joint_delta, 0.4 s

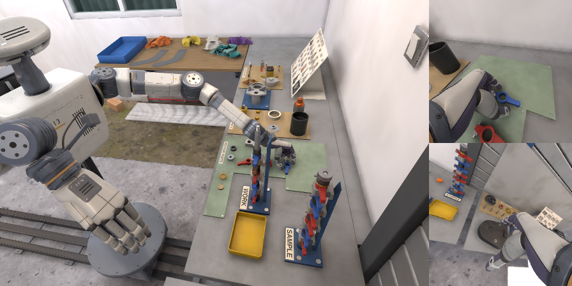R joints 121 47 -96 98 85 -81 51, 589 -211 404, 0 0 -100, 100 0 0, 96, tips 15 -12 123, 21 106 124, 4 106 125, -13 107 122, -28 104 102. L joints 74 41 -102 50 51 -31 106, 769 433 16, 41 -28 -87, -57 -82 0, 29, tips 15 -16 125, 15 -77 126, 6 -43 74, -10 -41 64, -22 -39 57. Torso joints 653. Camera 906 -331 833, -41 62 -67, 87 48 -9

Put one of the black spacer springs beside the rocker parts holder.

R500501500501500500500500 L539538514576496445495499t500500500m500500501r500501502l501500502
